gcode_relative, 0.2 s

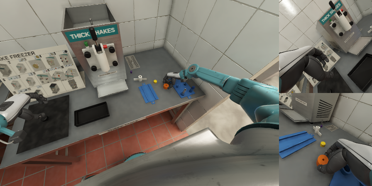R 526 -382 743, -9 33 -94, 97 26 0, 20, tips 15 21 124, 15 68 126, 6 44 73. L 449 278 969, 31 -5 -95, -94 16 -31, 36, tips 16 -21 124, 24 -72 125, 6 -72 125. Base. Camera 138 -25 1345, 53 -20 -82, -35 -94 0

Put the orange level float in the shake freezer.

T1 G91 G1 X0.0 Y-0.1 Z5.0 A0.0 B0.0 C0.0 S4.2
T1 M100 (thumb) -0.1 3.7 -1.4
T1 M100 (index) 0.0 -2.7 -1.6
T1 M100 (middle) 0.0 0.1 -1.0
